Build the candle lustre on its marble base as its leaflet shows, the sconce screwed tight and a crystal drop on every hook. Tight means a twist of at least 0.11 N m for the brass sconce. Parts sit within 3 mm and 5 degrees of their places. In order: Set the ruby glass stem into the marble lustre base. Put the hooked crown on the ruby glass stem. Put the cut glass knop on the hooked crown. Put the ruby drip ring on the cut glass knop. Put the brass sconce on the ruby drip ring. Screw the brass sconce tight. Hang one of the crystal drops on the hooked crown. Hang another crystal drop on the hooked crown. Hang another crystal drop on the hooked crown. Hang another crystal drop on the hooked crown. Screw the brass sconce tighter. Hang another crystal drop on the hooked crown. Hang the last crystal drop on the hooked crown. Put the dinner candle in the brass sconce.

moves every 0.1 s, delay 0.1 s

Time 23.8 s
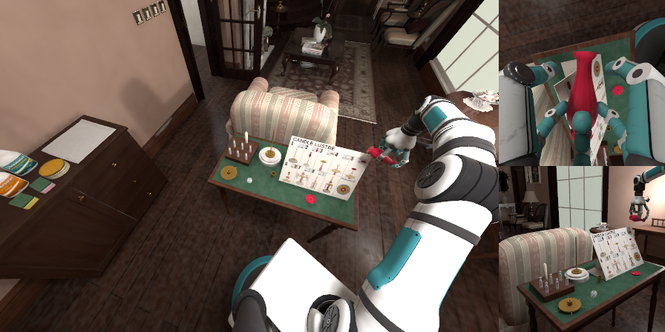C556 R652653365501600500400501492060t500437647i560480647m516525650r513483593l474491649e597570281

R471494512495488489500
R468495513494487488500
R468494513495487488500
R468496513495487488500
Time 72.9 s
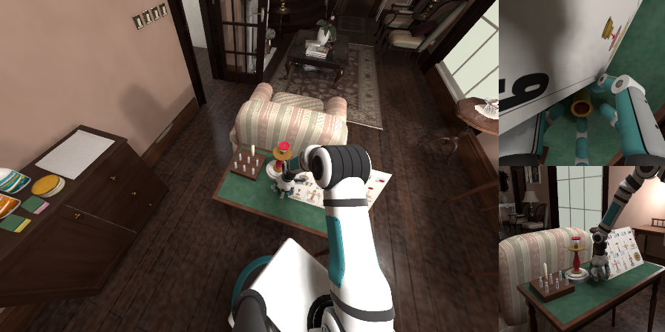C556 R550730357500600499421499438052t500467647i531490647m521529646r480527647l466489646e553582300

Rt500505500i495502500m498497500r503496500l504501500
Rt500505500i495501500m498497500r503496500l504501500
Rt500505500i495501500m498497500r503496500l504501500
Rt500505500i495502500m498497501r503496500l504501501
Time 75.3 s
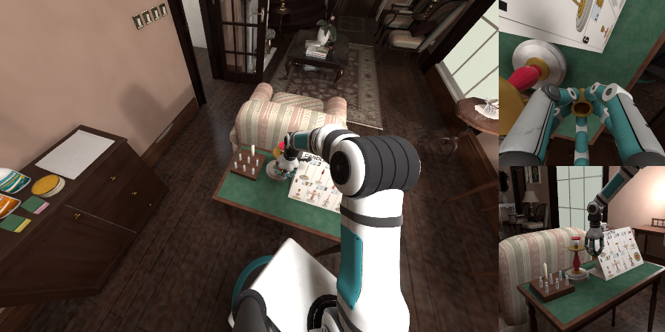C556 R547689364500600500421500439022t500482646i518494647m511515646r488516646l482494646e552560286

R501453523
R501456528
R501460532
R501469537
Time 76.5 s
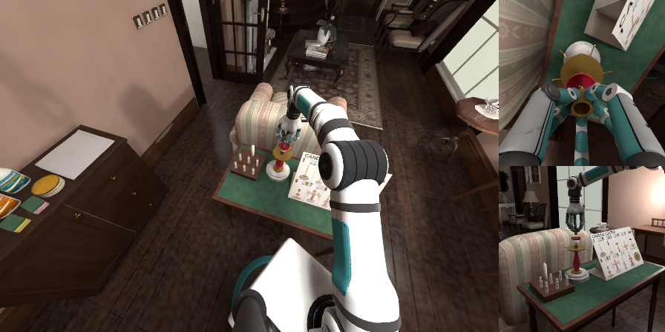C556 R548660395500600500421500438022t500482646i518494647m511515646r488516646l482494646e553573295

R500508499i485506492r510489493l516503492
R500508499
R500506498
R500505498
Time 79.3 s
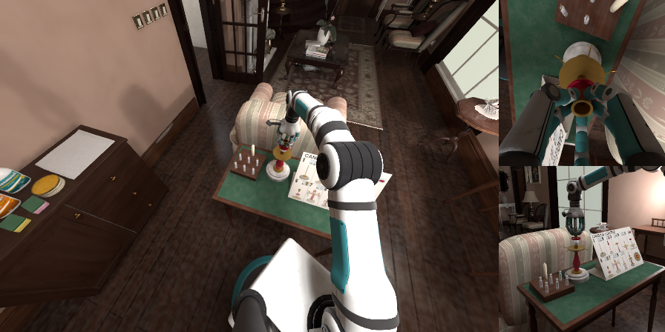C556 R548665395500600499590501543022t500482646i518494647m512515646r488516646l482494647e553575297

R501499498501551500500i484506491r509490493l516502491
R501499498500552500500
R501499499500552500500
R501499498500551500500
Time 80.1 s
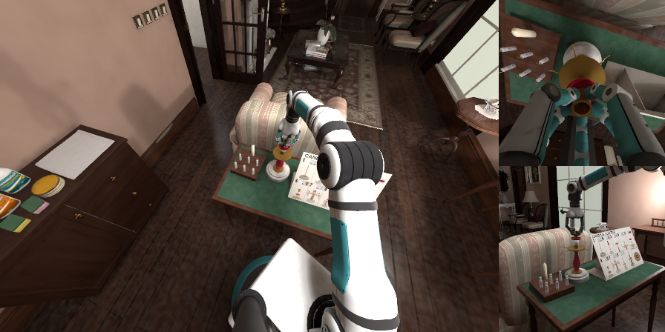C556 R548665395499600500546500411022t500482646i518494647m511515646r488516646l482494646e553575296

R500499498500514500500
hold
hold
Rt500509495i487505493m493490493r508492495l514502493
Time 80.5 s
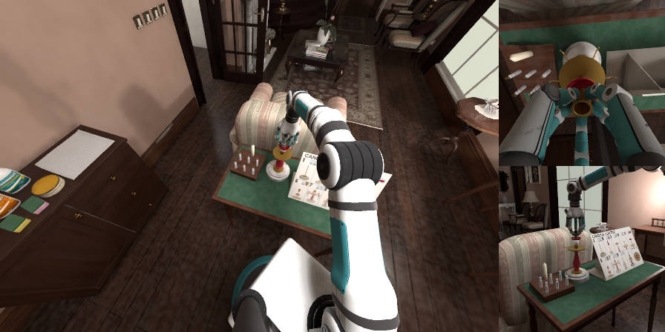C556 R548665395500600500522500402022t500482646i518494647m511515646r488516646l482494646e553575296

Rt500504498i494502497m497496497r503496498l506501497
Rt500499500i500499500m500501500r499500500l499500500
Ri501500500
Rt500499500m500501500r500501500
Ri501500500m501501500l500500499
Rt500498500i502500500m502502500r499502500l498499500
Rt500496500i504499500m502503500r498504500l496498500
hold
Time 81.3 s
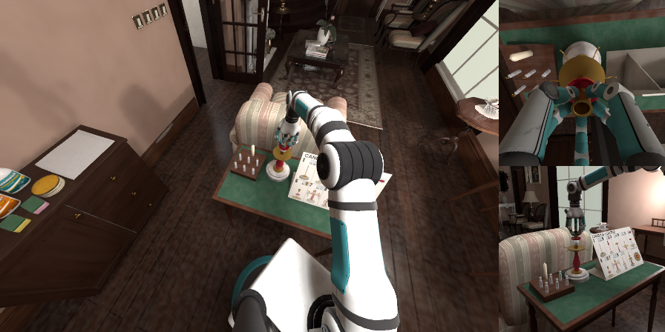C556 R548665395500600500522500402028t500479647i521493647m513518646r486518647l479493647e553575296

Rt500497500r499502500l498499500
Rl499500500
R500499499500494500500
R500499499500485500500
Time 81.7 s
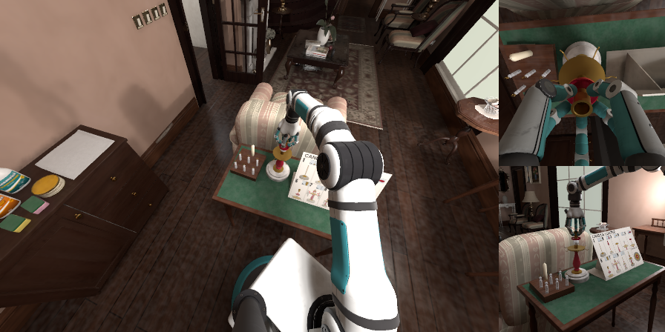C556 R548665395500600500525500403034t500475647i524492647m514520646r485520647l476492647e553575296

R500499498501471500500
R500499498501457500500
R500498498500450500500i500500499
R500499498500448500500
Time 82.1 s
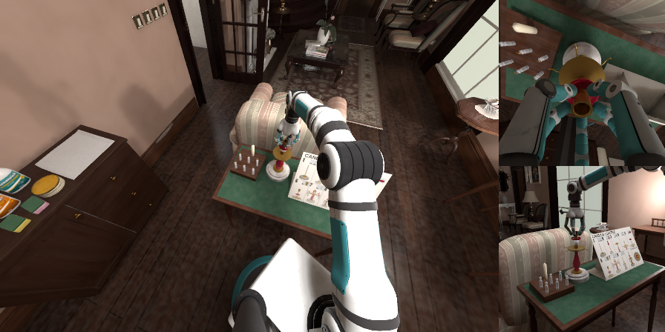C556 R548665395500600500567500426034t500475647i524492647m514520646r485520647l476492647e553575296

R501499498500448500500
R501498498500448500500
R500498498500448500500
R500499499500448500500
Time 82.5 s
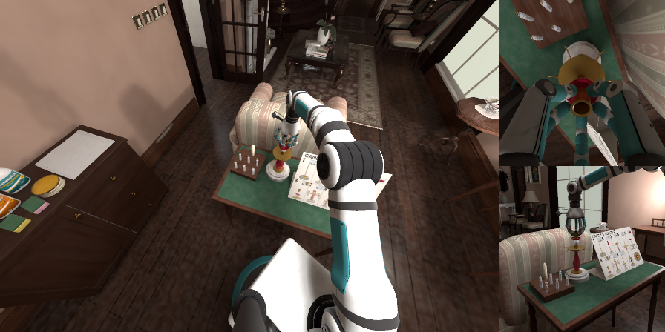C556 R548665395500600500600500505034t500475647i524492646m514520646r485520647l476492647e553575296

R500499499500448500500
R500499498500448500500
R500498498500448500500
R500498498500448500500
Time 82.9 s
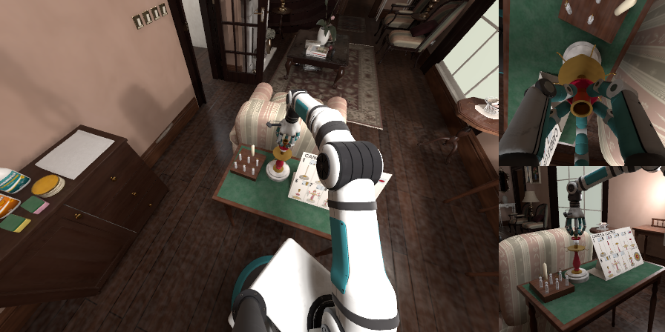C556 R548666395500600500574500567034t500475647i524492646m514520646r485520647l476492647e553575296

R500499498500448500500
R500499498500448500500
R500498499500448500500
R500498499500448500500
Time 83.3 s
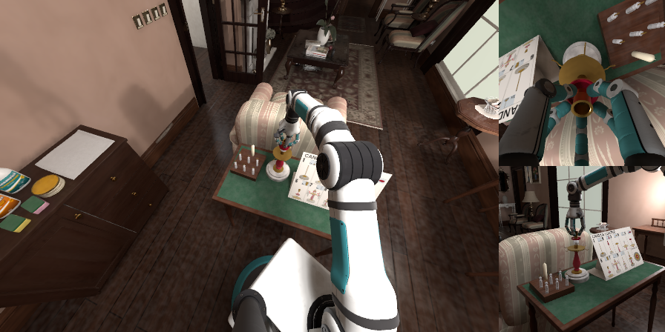C556 R548665395500600500505500600034t500475647i524492646m514520646r485520647l476492647e553575296

R500499498500448500500
R500499498500448500500
R500499498500448500500
R500499498500448500500
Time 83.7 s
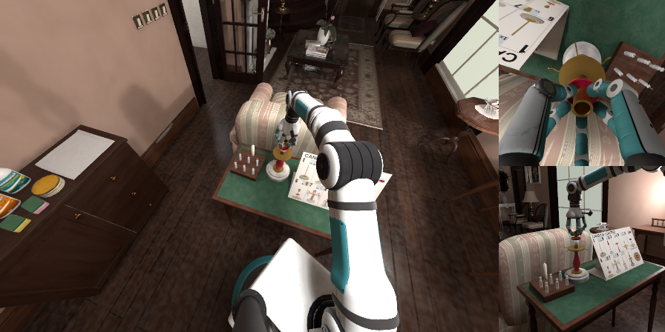C556 R548665395500600500433500574034t500475647i524492646m514520646r485520647l476492647e553575296

R500499498500448500500
R500498498500448500500
R500498498500447500500
R500499499501447500500
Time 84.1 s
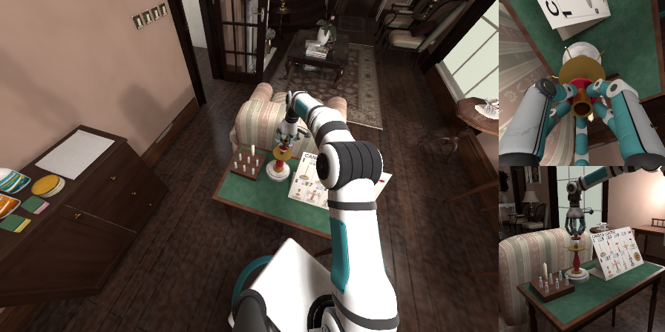C556 R548665395500600500400500504034t500475647i524492646m514520646r485520647l476492647e553575296

R500499499501448500500
R500498498500449500500
R500498498500460500500
R500499498500473500500
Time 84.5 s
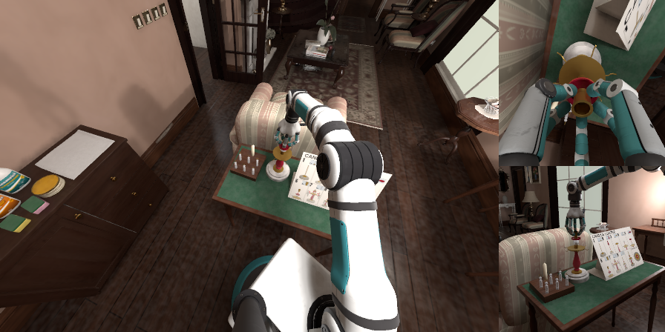C556 R548665395500600500425500434034t500475647i524492646m514520646r485520647l476492647e553575296

R500499498500486500500
hold
hold
Rt500501500r501499500l501501500
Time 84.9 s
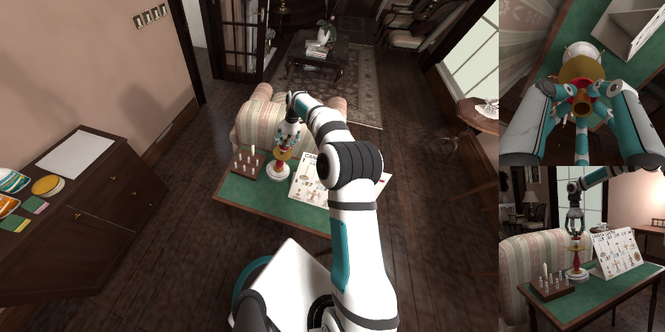C556 R548666395500600500438500422034t500475647i524492646m514520646r485520647l476492647e553575296

Rt500505500i496501500m498497500r503496500l504502500
Rt500505500l505502500
Rt500505500i496501500m497496500r504496500l505502500
Rt500505500i496502500m497496500r504496500l505502500
Rt500501499i496502500m497496500r502497499l501500499
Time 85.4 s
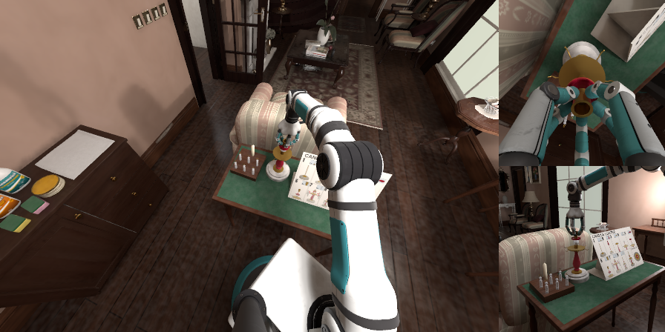C556 R548665395500600500438500422025t500480647i521493647m512517647r488517647l480494647e553575296

Rt500503498i496501498m497496498r503495497l506502497
Rt500508495i490503494m494492494r507491493l511503493
Rt500509496i490503494m494491494r508490494l513504494
R501498499501506500500m494492495r507492495l511504495
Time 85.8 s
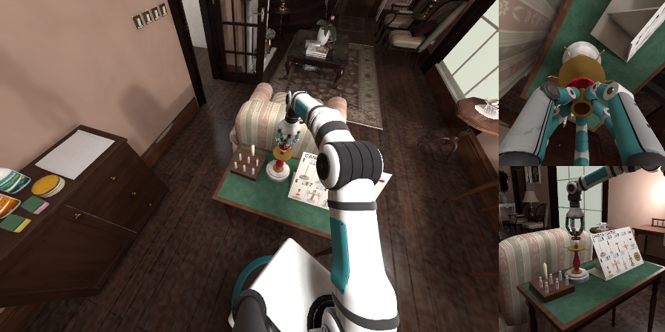C556 R548666395500600500438500422022t500481646i519494646m512516646r489515646l481494646e553575296

R501498498501514500500t500507497l511503495
R500499498500529500500r506491494
R500499498500543500500
R500498498500550500500t500508496i489503495m492491494r507490494l512503494
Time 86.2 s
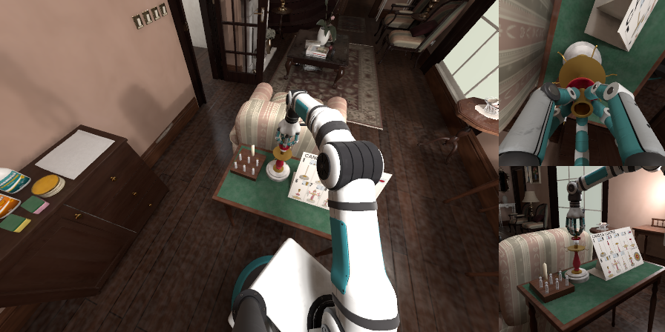C556 R548666395500600500416500446022t500481646i519494646m512516646r489515646l481495647e553575296

R500498498500552500500t500509495i488504493m491490493r508489493l514503493
R500498498500553500500t500510495i486504493m491489492r509487492l516503492
R500498498500552500500
R500498498500552500500m491489492
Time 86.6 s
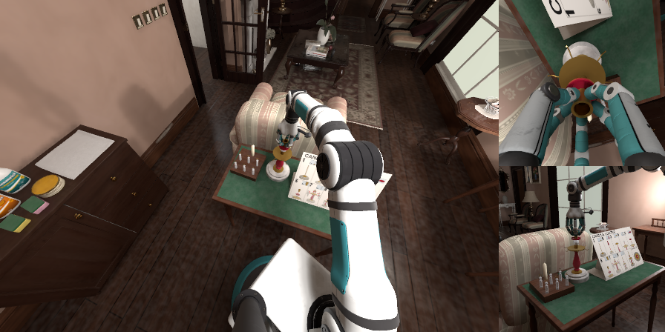C556 R548666395500600500405500530021t500481646i519494646m512515646r489515646l482494647e553575296

R500498499500552500500r509488492
R500498499500552500500
R500498498500552500500
R500498498500552500500
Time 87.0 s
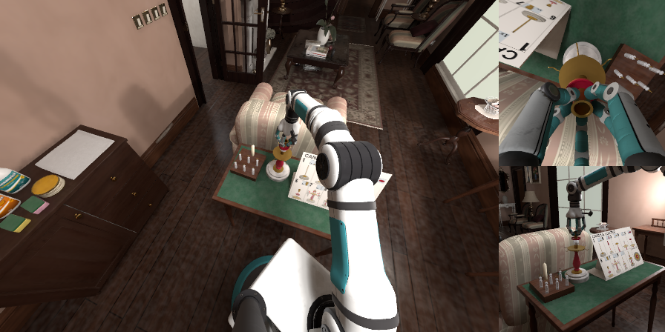C556 R548666395500600499445501584021t500481646i519494646m512515646r489515646l482494647e553575297

R500498498501552500500
R500498498501552500500
R500498499500552500500
R500498499500553500500
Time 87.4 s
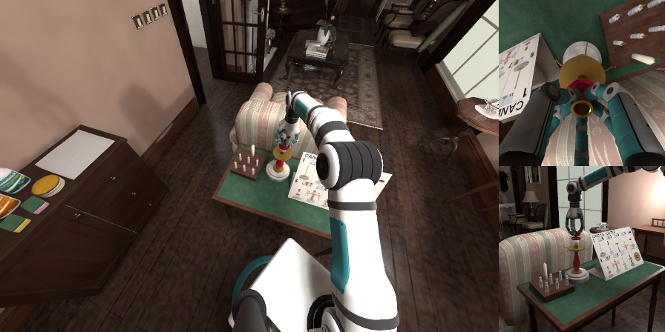C556 R548666395500600499520500598021t500481646i519494646m512515646r489515646l482494647e553575296

R500498498501553500500
R500498498501552500500
R500498499500552500500
R500498499500552500500
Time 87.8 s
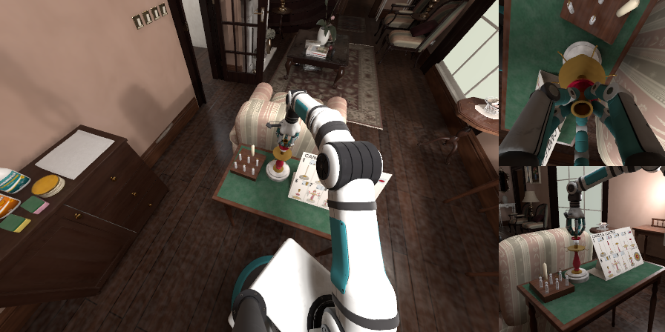C556 R548666395500600499584500554021t500481646i519494646m512515646r489515646l482494647e553575296

R500498499501552500500
R500498499501552500500
R500498499501552500500
R500498499500552500500
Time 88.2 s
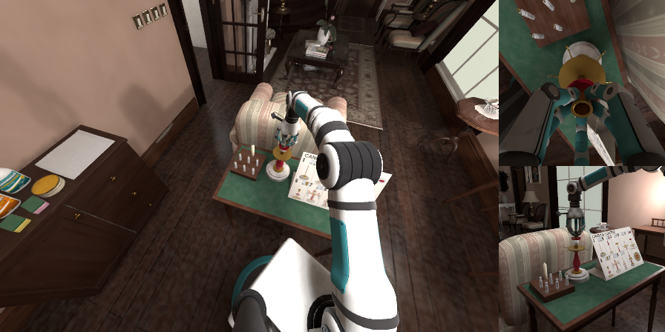C556 R548666395500600500598500479021t500481646i519494646m511515646r489515646l481494647e553575297

R500498499500552500500
R501498499501552500500i486503492l516503491
R501497498501551499500
R500498499500541499500
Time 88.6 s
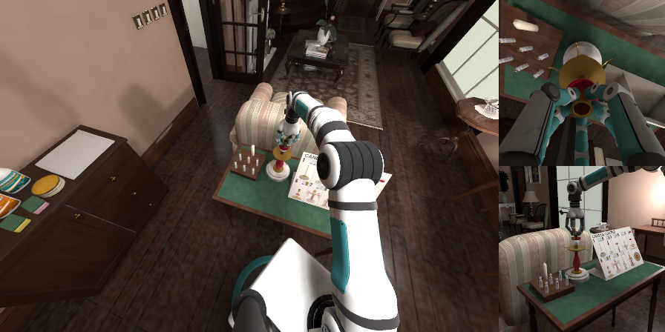C556 R548666395499600500555501416021t500481646i519494646m511515646r489515646l481494647e553575296

R500498499500527500500
R501498499500514500500
hold
hold
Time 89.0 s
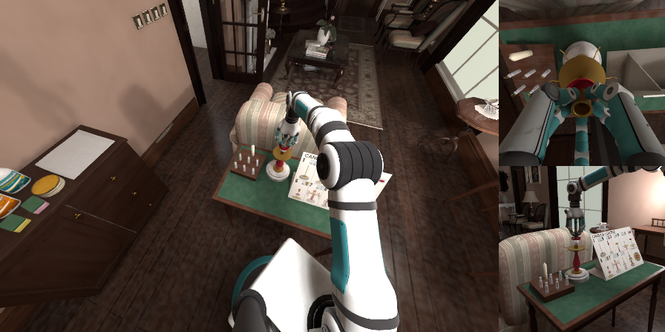C556 R548666395500600500522500402021t500482646i519494646m511515646r489515646l482494647e553575297

Rt500509496i488502494m492491494r508490494l513503493
Rt500504499i495501498m496496498r503496498l506501498
Rt500499500i501500500m501500500r500500499l500499500
R500498498r500500499
Rt500499499m501500499r500500499l500500499
Rt500499499i501500499m500501499l500500499
Rt500498500i502499500m501502500r499502500l498499500
Rt500496500i504498500m502503500r498503500l496498500
Rt500497500i503499500r498503500
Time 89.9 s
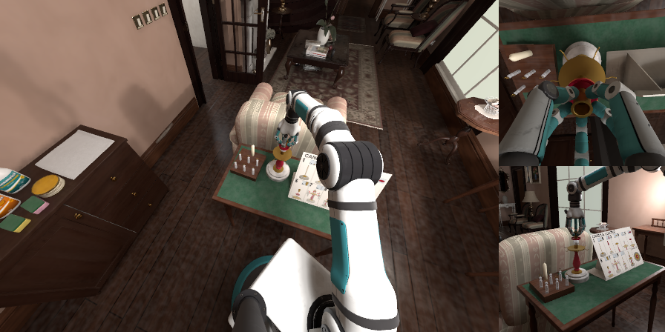C556 R548666395500600500522500403027t500479646i521493646m513517646r487517646l479494647e553575296

Rt500498500i501500500m501501500
Rt500499500m500501500l499500500
R500499498500494500500
R500499498500485500500t500499500i500500501m500501501
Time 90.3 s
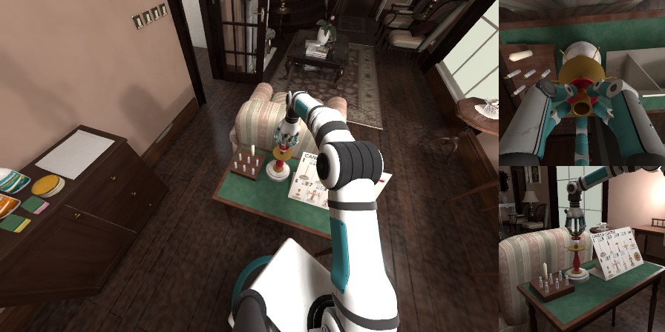C556 R548666395500600500522500403033t500476646i523492646m514519646r485520646l476492647e553575296

R500499499501471500500
R500498499501457500500
R500498498500450500500
R501499498500449500500
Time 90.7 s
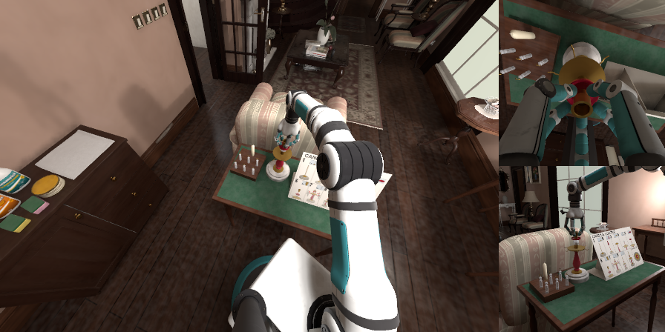C556 R548666395500600501560500420034t500475646i524492647m515521647r485520646l476492647e553575296

R501499498500449500500
R500498498500448500500
R500498498500448500500
R500499498500448500500
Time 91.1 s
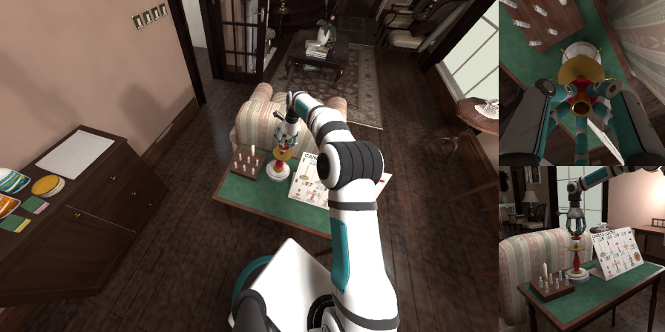C556 R548666395500600500599500485034t500475646i524492647m514521647r485520646l476492647e553575296

R500499498500448500500
R500499499500449500500
R500499499500449500500
R500499498500448500500
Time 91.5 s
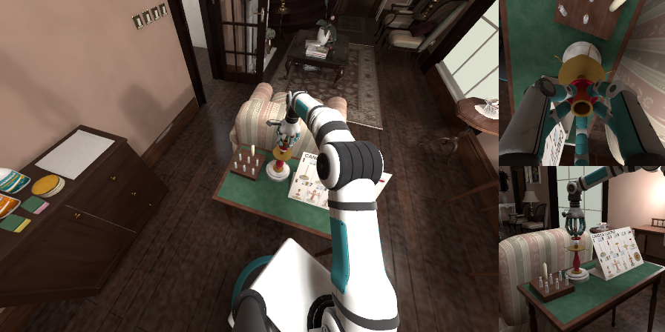C556 R548666395500600500581500559034t500475646i524492647m514521647r485520646l476492647e553575296

R500498498500448500500
R500498498500448500500
R500499498500448500500
R500499498500449500500
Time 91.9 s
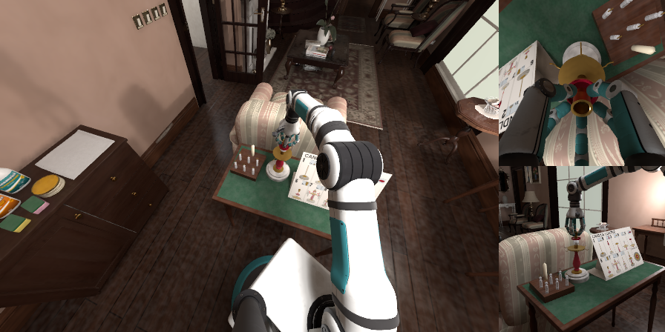C556 R548666395500600500515500599034t500475646i524492647m514521647r485520646l476492647e553575297

R500499499500449500500
R500498499500448500500
R500499498500448500500
R500499498500448500500
